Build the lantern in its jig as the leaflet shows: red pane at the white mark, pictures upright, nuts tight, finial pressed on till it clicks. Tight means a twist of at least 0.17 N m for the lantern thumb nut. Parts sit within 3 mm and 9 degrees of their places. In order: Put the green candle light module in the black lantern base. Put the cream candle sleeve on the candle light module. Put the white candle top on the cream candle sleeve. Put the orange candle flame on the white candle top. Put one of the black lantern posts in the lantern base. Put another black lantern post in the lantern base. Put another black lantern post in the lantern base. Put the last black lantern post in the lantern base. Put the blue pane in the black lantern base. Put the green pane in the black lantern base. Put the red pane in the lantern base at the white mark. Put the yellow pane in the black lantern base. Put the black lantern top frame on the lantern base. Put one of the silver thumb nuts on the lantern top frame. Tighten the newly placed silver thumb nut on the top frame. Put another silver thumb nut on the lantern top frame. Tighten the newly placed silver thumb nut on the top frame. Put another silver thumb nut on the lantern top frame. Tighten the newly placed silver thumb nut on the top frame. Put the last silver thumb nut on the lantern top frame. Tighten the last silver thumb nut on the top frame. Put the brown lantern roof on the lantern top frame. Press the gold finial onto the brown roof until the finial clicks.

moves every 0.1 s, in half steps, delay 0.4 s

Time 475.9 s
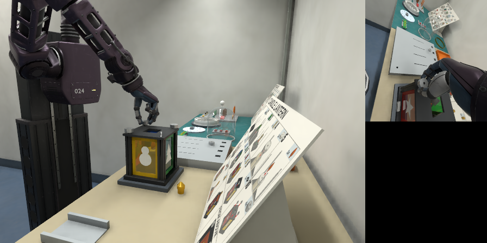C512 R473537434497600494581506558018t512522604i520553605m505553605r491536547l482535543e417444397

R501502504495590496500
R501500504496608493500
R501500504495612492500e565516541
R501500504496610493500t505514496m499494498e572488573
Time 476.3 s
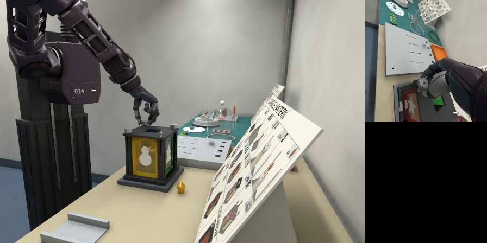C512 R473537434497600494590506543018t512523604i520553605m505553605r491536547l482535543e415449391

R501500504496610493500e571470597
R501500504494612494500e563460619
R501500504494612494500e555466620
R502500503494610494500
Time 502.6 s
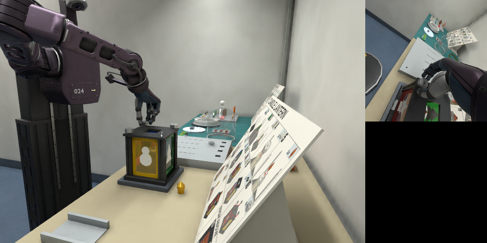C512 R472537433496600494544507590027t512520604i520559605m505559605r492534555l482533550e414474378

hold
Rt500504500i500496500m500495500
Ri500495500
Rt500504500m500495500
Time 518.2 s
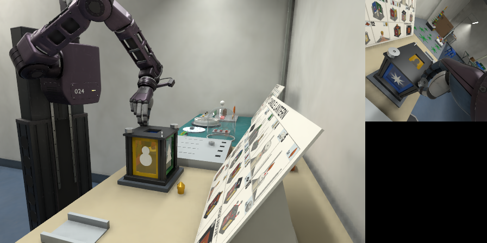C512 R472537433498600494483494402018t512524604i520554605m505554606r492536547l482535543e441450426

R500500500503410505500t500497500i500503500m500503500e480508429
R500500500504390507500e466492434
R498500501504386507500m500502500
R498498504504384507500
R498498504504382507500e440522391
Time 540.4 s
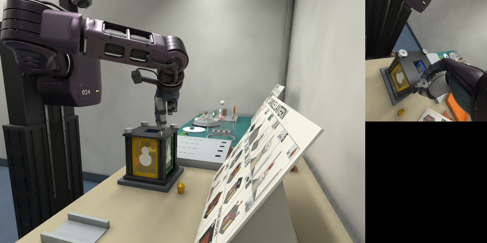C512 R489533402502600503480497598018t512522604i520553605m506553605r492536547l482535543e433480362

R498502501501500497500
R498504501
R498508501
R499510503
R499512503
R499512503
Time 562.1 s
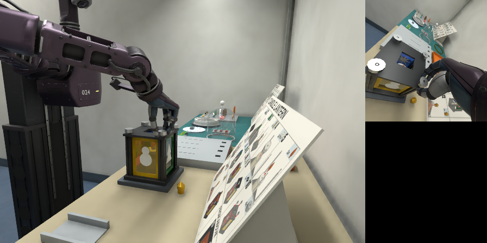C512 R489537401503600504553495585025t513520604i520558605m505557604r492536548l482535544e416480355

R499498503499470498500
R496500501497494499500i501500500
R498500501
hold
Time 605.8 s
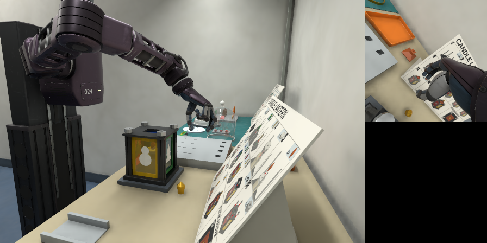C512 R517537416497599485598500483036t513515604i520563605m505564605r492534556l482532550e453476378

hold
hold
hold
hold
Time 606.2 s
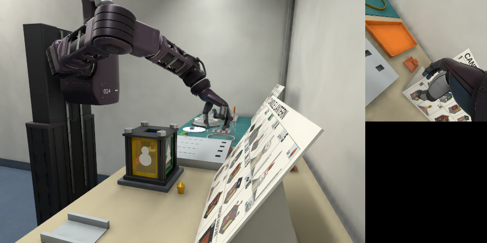C512 R529538424496599485599501483036t513515604i520563605m505564605r492534556l482532550e462476384

hold
hold
R518508517
R542518537498500501500
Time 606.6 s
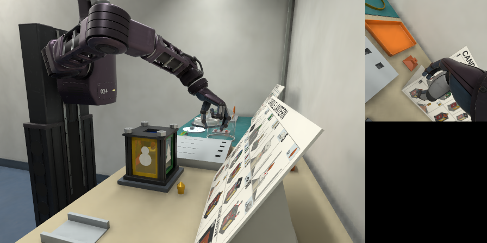C512 R527538423497599485599501483036t513515604i520563605m505564605r492534556l482532550e462476383

R568530553494500500500
R583538555494500500500
R595544545494500500500
R599546524494500500500e549542585
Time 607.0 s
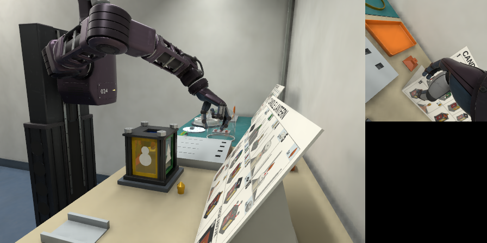C512 R528538423497599485599500483036t513515604i520563605m505564605r492534556l482532550e463477384

R587540484493500498500e533540563
R574534450e518542536
R552536441497500497500e509538520
R535538453e505536515
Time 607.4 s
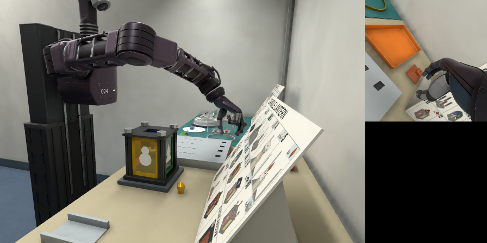C512 R544546433496598482599501483036t513515604i520563605m505564605r492534556l482532550e475483399

R515532476
R503522491497500499500
R499510498
hold
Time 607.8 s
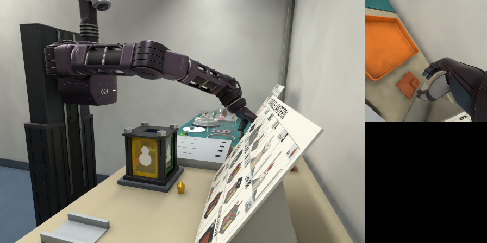C512 R560554426495598479598501483036t513515604i520563605m505564605r492534556l482532550e480491409

hold
hold
R501514504500510500500
R506528506500518500500
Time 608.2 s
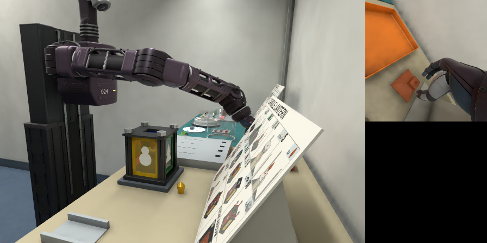C512 R562559423496597478599500483036t513515604i520563605m505564605r492534556l482532550e480495411

R504540507500518500500
R504538505499510498500
R501528502
R499516503
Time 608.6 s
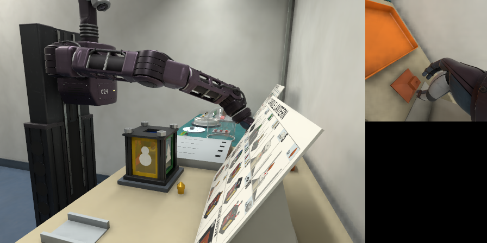C512 R562561423495597478598500479036t513515604i520563605m505564605r492534556l482532550e481496412

hold
hold
hold
Rt500505500i500495500m500495500
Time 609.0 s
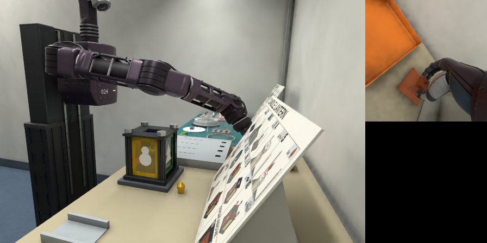C512 R563567423494597479596500472036t513515604i520563605m505564605r492534556l482532550e482502418

hold
Ri500495500m500495500
Rt500504500i500495500m500495500
Ri500495500m500495500
Rt500503500i500494500m500495500
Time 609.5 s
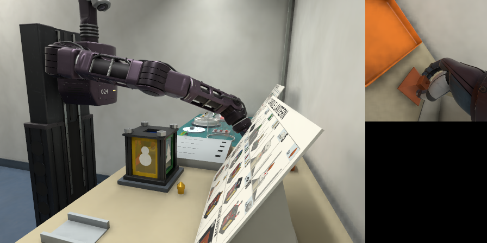C512 R563568423494597478596500473032t513517604i520561605m505562605r492534556l482532550e482503418

Ri499498499m500499499
Rt501510497i499496498m500497498r500500498l500501499
Rt501518495i499493497m500494497l501500498
Rt501518495i499492498r500500497
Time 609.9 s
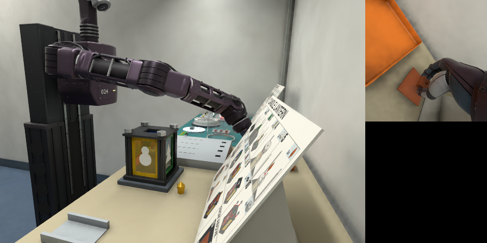C512 R563568423494597478596500473024t513520604i520556606m505556606r492534556l482532550e482503418

R498484501i499491497m500492497l501500498
R499458503r500500498l501500498
R497428505r500500498
R494404513500498500500t502517495i499491498r500500498l500500498e496436476
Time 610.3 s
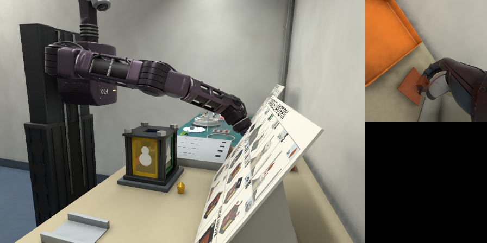C512 R563568423494597478596500473021t513522604i520556605m505556605r492534554l482533549e482503418

R485392524500494500500e494424475
R475390538500488500500r500500498l500500498e489420472
R462402557501484502500
R453420575501480502500
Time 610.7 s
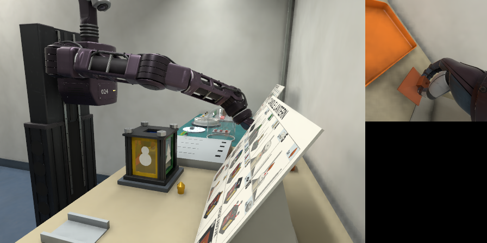C512 R563558424495597478596499473021t513522604i520555605m506556605r492534552l483533546e482498415

R445438588501476502500r500501498l500501499
R440458598500472500500
R437474601500470500500
R435484602501470502500e498472513
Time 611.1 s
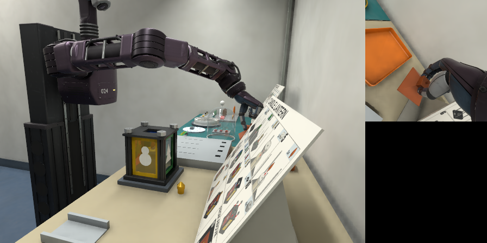C512 R557538432496597478598499481021t513522604i520555605m506556605r492534550l482533544e480483410

R427488598501466502500
R415486587499460503500
R406484559501454502500
R403482524501450502500
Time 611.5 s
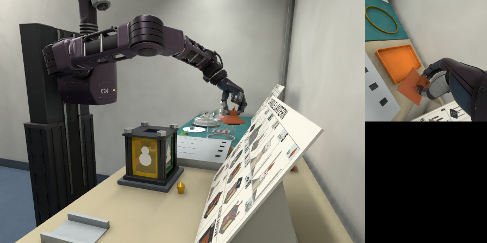C512 R546530450501597478600499500021t513522604i520555605m506556605r492534548l482534544e478475409

R406484483501450502500e455484420
R408484450501450502500e433482398
R413484428501452502500
R415484414501452502500t503517495r500501499l500501499
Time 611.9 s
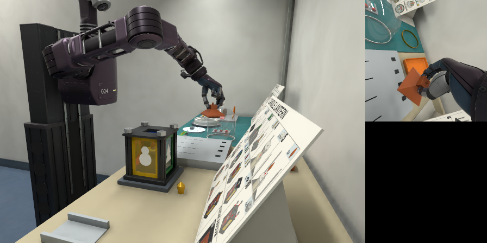C512 R529527465507597478596499528021t513522604i520555605m506556605r492534548l482534544e477470408

R418486411501454502500
R420486411501456502500
R422486410499454503500
R422486410499454503500e365522431
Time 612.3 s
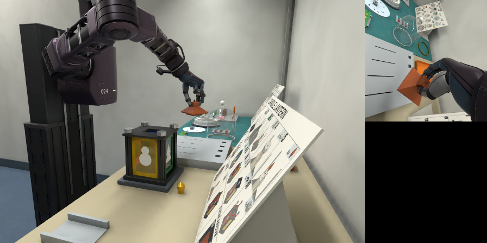C512 R511524454514597482581500559021t513522604i520555605m506556605r492535548l482534544e465468390

R422486410501456502500
R422488412500456500500
R435508425500462500500
R455538447501472502500
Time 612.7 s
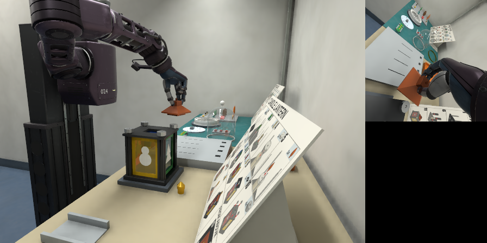C512 R496521436518597486559500581021t514522604i520555605m506556605r492535547l482535543e441471370

R475552470501484502500
R491540490
R497520499
hold
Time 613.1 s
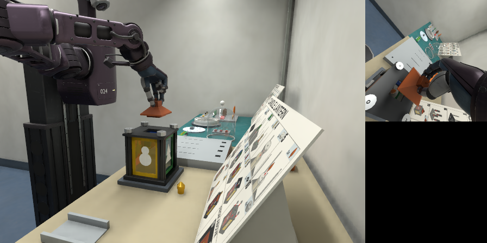C512 R481521420522597492535499594021t514522604i520555605m506556605r492535547l482535543e416479361

hold
hold
R504506505498500507500
R506512506497498509500
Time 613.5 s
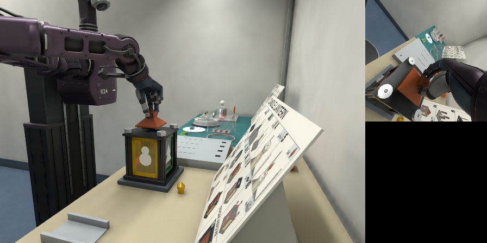C512 R479528417522597494530499595021t514522604i520555605m506556605r492535547l482535543e411484360

R506510506496498508500
hold
hold
hold
hold
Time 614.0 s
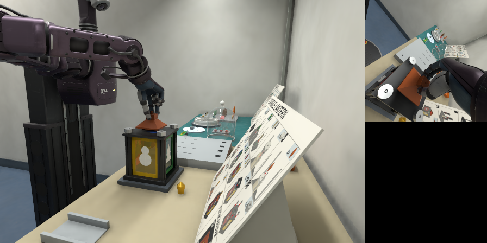C512 R480530418518598493530502595021t514522604i520555605m506556605r492535547l482535543e413483360

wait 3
R501500504502502499500
hold
R499504503
R499506503
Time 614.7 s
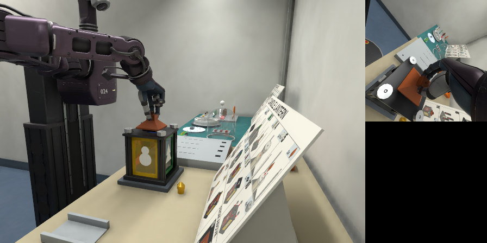C512 R480530418517598492530503595021t514522604i520555605m506556605r492535547l482535543e415483360

R499508503
R501508502
R501510502
R501508502
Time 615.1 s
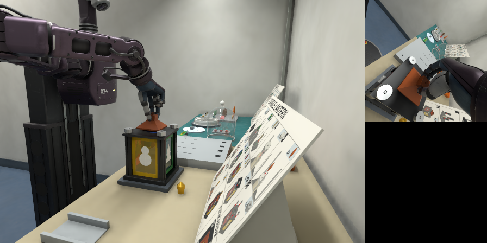C512 R480530418518598493530502595021t514522604i520555605m506556605r492535547l482535543e414483360

hold
hold
Rt501513496i499493498m499495498
Rt500505499i500498499m500498499
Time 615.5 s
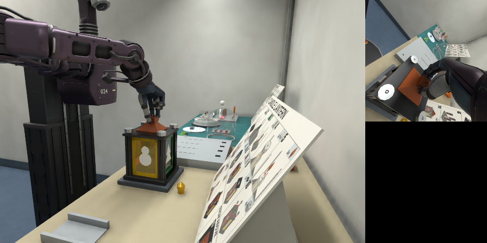C512 R480532418518598493530502595021t514522604i520555605m506555605r492535547l482535543e414484360

Rt500499500i500501500m500501500
Rt500497500i500503500m500503500
Rt500495500i500505500m500505500
Rt500494500i500508500m500507500r500500503l500500502
Rt499496500i500506500r500499503l500499503
Ri499503500r500499506l500498505
R499496503t499500500l500499503
R501474502r500499504
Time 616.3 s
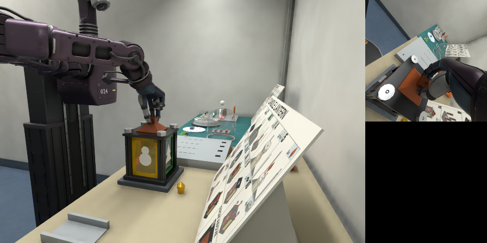C512 R480532418518598493530502595027t513518604i521558605m506558605r492535547l482535543e414484360

R506450498501498502500r500500502l500500501
R521436480502498506500r500500502l501500503e508472504
R539442460503496509500
R556478441504494513500
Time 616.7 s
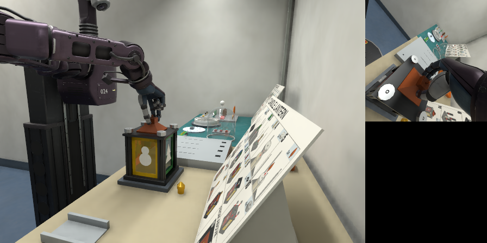C512 R480532418518598493530502595037t513514604i520564605m506564605r492534553l482533547e414484360

R565526434505492515500
R564564432505492515500
R556580441504494511500
R545594451501496510500
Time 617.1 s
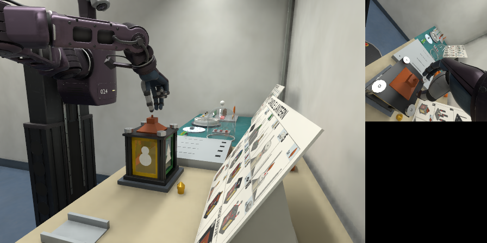C512 R484521414515599494529501596037t512515604i520564605m506564605r492534555l482533550e416479361

R536602463501496508500e551534513
R525608475
R516610484499498503500
R508602491
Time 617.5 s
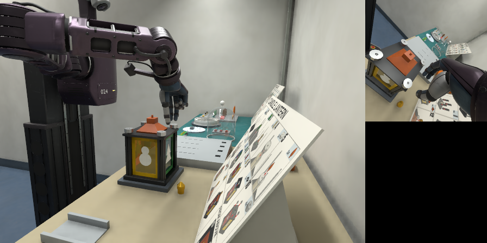C512 R496531401505600499524500597036t512515604i520564605m506564605r492534556l482533550e427483363

R503586497
R500554500
R498530501
R499510503500500500500
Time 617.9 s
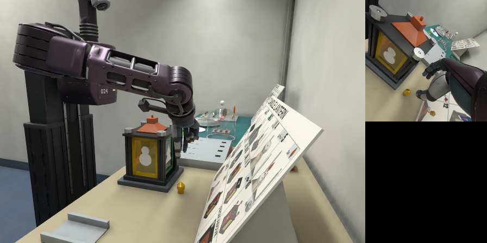C512 R502552395500600500521500598036t512515604i520564605m506564605r492534556l482533550e436491365

hold
hold
R499498503
hold
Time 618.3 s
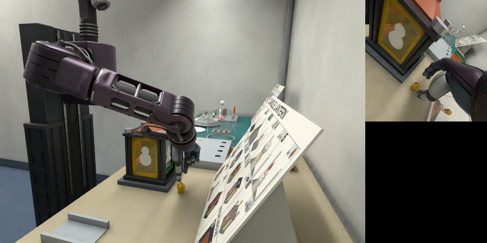C512 R502564394500600500521500598036t512515604i520564605m506564605r492534556l482533550e439497366

R499508503t500503500i500499500e503496501
R499524503t501509499i500496500m499497500r500500499l500500499
R500536500t500503500i500498500m500499500r499500500l500499500
R498542501t501509498i500495499m500495499r500500498l500500499
R498536501499500498500t500497501i500501500m500500501r500500501l500500501
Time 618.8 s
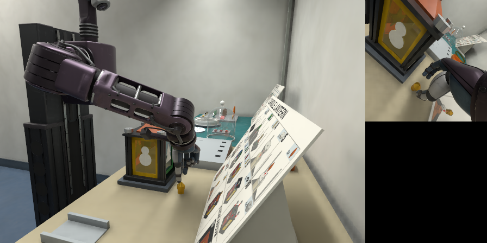C512 R502565394500600500521500598036t512515604i520564605m506564605r492534556l482533550e439498367

R499524503i500501500m500500501
R501510502r500500501
hold
hold
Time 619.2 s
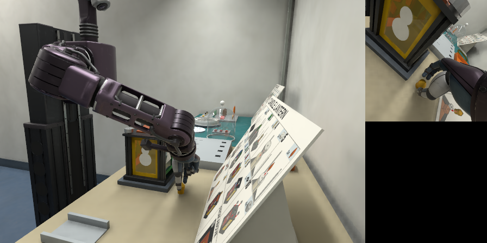C512 R502572394499600500521500598025t513522603i520560605m505561604r492534555l482533550e440500368

hold
Rt500507500i500496500m500495500
hold
Ri500496500m500495500
Rt500505500i500496500m500494500
Rt500505500i500496500m500495500
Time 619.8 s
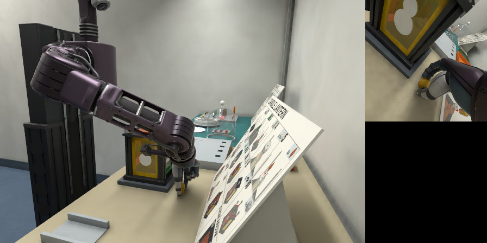C512 R502575394500600500521500598031t513518605i520562605m505562605r492534556l482533551e441502368

Rt500505500i500496500m500494500
Rt500501499i500496500m500499499
Ri500495500
R499486503t500507498i500499499m500496498l500500499
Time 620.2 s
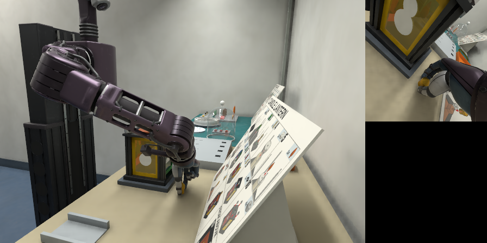C512 R502575394500600500521500598019t513525605i520557605m505556606r492534556l482533551e441502368

R499464503t501514496i499497499m500493498r500500498l500500498
R499434503t501516496i499497499m499492498
R499410503i499495499r500500497l501500498e485456488
R499394503t500512496i499494498l501500498e484446489
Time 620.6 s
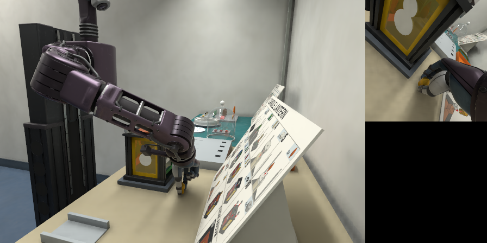C512 R502575394500600500521500598015t513525605i520553606m505553605r492534556l482533551e441502368

R496390506t500512496i499492498m500492497r500500498e482450491
R492390509t501514495i499492497m500491496r500500498l500500498e479452492
R486392515t501516494i499491497r500500498l500500498e477454493
R477396527t501517494m500491496r500500498
